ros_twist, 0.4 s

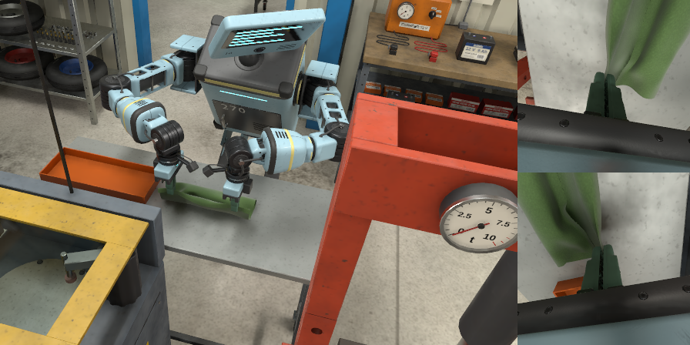R 564 -109 89, -1 0 -100, 100 0 -1, 2. L 563 98 85, 0 0 -100, -100 1 0, 2. Base. Camera 1513 352 1072, -74 -15 -65, -26 96 8

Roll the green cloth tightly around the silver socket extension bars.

right_twist: {linear: {x: -0.158, y: 0.001, z: 0.060}, angular: {x: 0.00, y: 0.00, z: 0.00}}
right_gripper: {position: 0.005}
left_twist: {linear: {x: -0.145, y: -0.002, z: 0.058}, angular: {x: 0.00, y: 0.00, z: 0.00}}
left_gripper: {position: 0.000}
cmd_vel: {linear: {x: 0.000, y: 0.000}, angular: {z: 0.000}}
